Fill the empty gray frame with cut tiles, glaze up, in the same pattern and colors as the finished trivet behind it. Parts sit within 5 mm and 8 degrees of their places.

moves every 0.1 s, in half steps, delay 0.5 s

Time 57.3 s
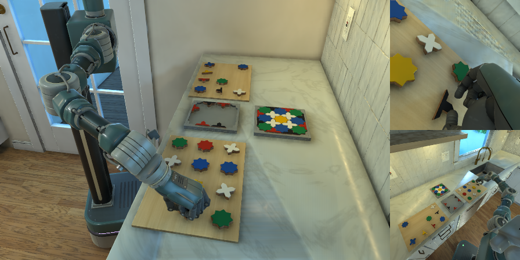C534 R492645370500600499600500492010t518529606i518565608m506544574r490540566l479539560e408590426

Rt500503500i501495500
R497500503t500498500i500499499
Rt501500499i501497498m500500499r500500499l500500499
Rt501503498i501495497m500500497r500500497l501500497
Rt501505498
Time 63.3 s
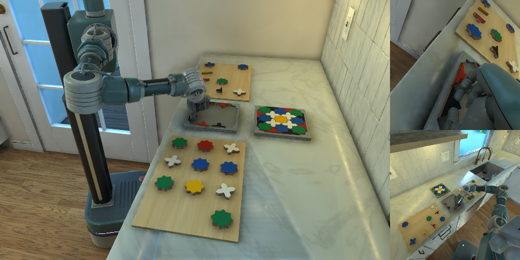C534 R497650487500600500518500598004t518533606i518559608m507545563r489542556l478542551e423590428

Rt500499500i500503500m500499504r500500503l501498502
Rt500501500m500499507r500499504l500499503
Ri500501500m500498507r501497504l501498506
Rm500500506r500499505l500499503
Rm500500504r500500504
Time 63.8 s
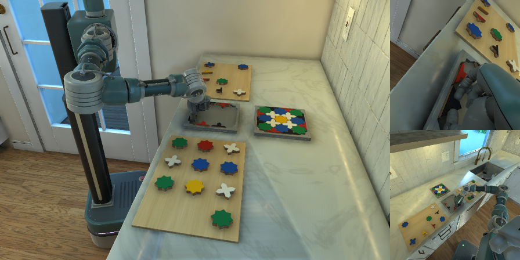C534 R497651487500600500518500598008t518530606i518562608m507545563r489542556l478542551e423590428

Rm500501503r500500504l500500502
Rr500500502
R497488503r500500502
R499476504t500499500l501500502
R507462520r500500501
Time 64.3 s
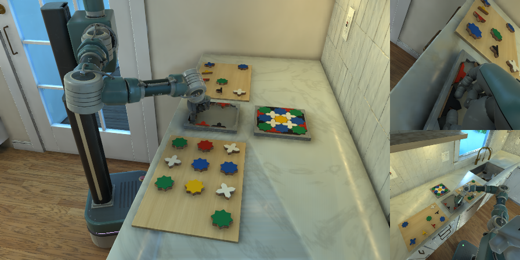C534 R497651487500600500518500598009t518530607i518565608m507543571r490540561l478540556e423590428

R514454538500498500500
R524456557500496500500
R530468568500496500500
R536480582500496500500
R543490593500496500500
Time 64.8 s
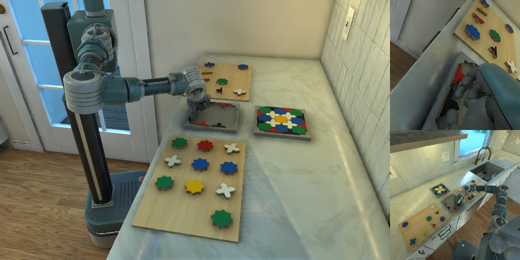C534 R497648487500600500518499598009t518530607i518565608m507544574r490541565l478540558e423590428

R546496598500494500500
R546498598499494499500
R543502599500494497500
R543506596501494499500
R536510585
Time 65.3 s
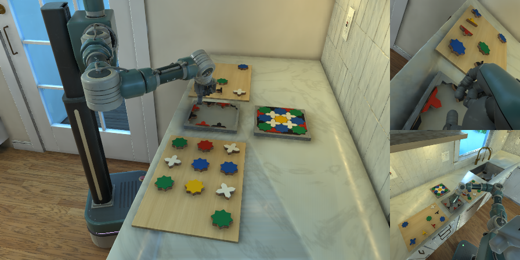C534 R504639502500600501515499599010t518529607i518565608m507544574r490540566l479540559e437590431

R530514571501496499500
R522518553
R516518539
R508516521
R500512508
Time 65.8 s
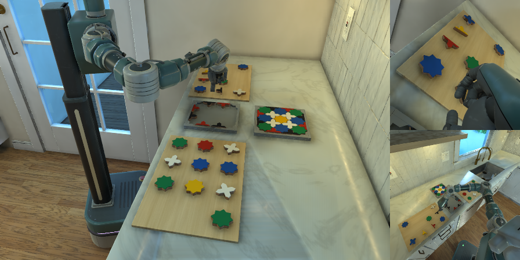C534 R517640528500600501510499600010t518529607i518565608m507544574r490540566l479540559e461591444

hold
hold
hold
R497510500499498499500
R496522502
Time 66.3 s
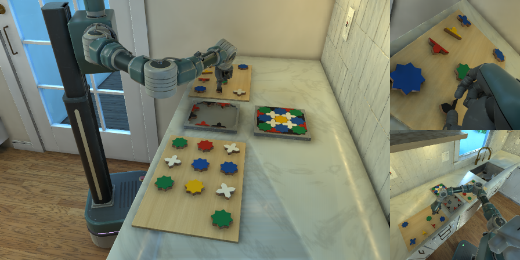C534 R523644540500600501508499600010t518529607i518565608m507544574r490540566l479540559e471593454

R496526502
R496522502t500503500i500497500
R497514500t500505500i500494500
R499508501
Ri501495500
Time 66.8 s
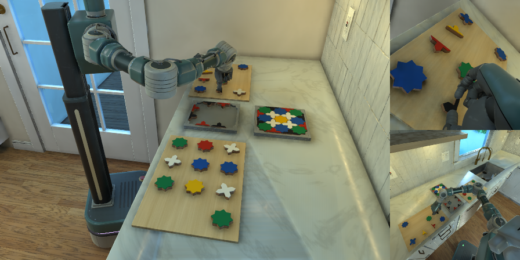C534 R523647540501600501507499600010t518529607i518565608m507544574r490540566l479540559e471594454

Rt500499499i501498498
Rt500502498i501496497m500500498r500500498l500500499
R497502500499500501500t500505497i500495496m500500497r500500497l500500497
Rm500500497l501500497
Rt500506498i501494498m500500497r500500497
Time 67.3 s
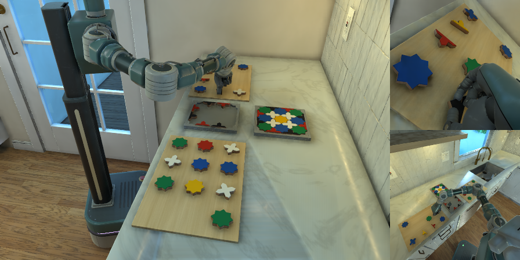C534 R523651540501600501507499600004t518533607i518560609m507544574r490540566l479540559e471596454

R497498503m500500497r500500497l501501498
R497492503m500500497l500500498
R499482499m500500497r500500497l500500498
R502462483500502500500m500500497l500500498
R507448463
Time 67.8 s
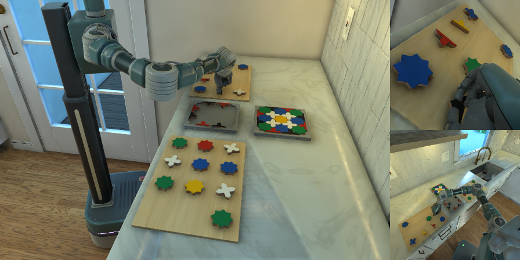C534 R523651540500600500507500600004t518533606i518560607m507544571r490540563l479540557e471596454

R512452446501504499500m500500497r500501497l500501498
R517466431500506500500
R522478417500506500500e470488470
R523488407500506500500m500501499r500501499l500501499
R522498401500508500500
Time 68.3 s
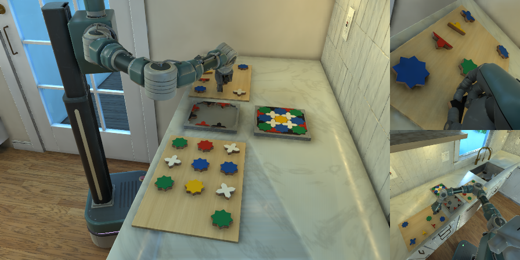C534 R523646538500600500508500600004t518533606i518560608m507544566r490540559l479540553e470594453

R524506403500508500500
R522516414500506500500r499502499
R518520430499504499500
R512524448497504500500e490498493
R507522463e493498496
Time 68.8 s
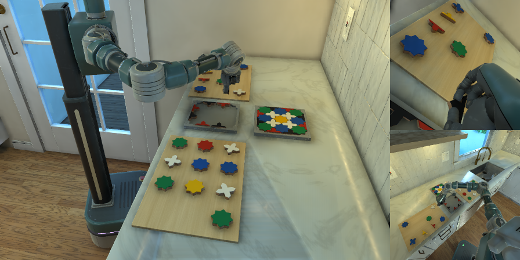C534 R529639516500600501513499599004t518533606i518560608m507545563r490541557l478541551e463592446

R503518481500502500500
R500514494
hold
hold
hold
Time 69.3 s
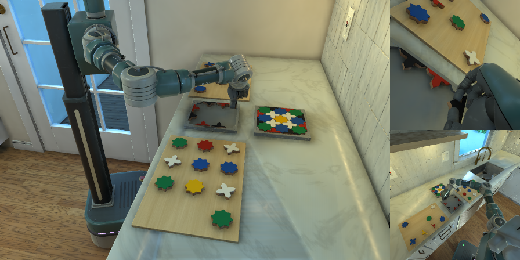C534 R534644497500600500518500598004t518533606i518560608m507545563r490543556l478542551e457593442

R497502503
R494508503499502499500
R494512503
R496514502
R499512501500502500500
R499510501t501504498i501495497
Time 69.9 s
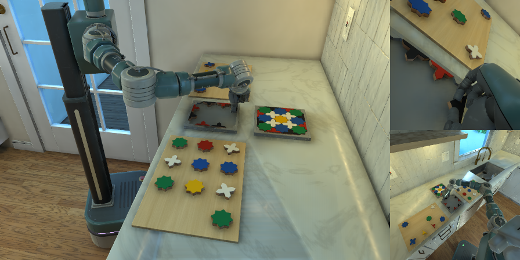C534 R534647495500600501519499598004t518533606i518560608m507545563r490543556l478542551e457593441

Rt500501499i500498499
Rt500499500i500501500
R497500503t500498500
Rt500497501i500502500
Rt500497501i500503500
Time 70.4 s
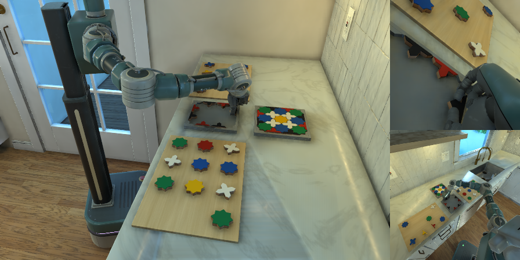C534 R534650495501600500520500598004t518533606i518560608m507545563r490543556l478542551e456594441

Rt500498500
Rt500500499i500502500m500499504r500498504l501498502
Rm500500506r500499503l500499502
Rm500500506r500498507l501498506
Rm499500506r500500504l500500504
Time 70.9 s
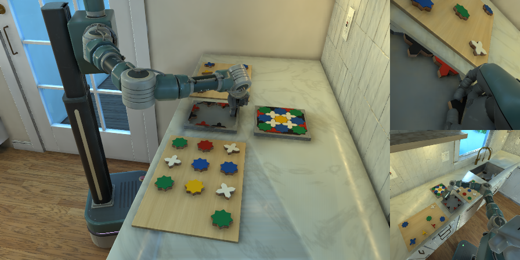C534 R534651495501600500520500598008t518531607i518562608m507545563r490543556l478542551e456595441

Rm499499505r500500504l500499502
Rm500499504r500500502l500500502
R499496501m500500502r500500502
R499486501m500500501r500500502
R496476504500498500500t500499500i500501499l501500501
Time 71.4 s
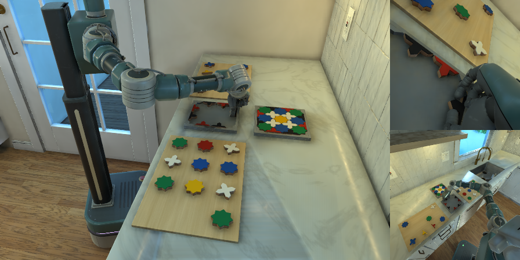C534 R534651495501600500520500598009t518530606i518564608m507545569r490541561l478540555e456595441

R491464516500488500500r500499501l501500501
R484458532500478500500i499501500
R481460548500470500500r500499501l500500501
R474468558499462501500
R471478571499452501500
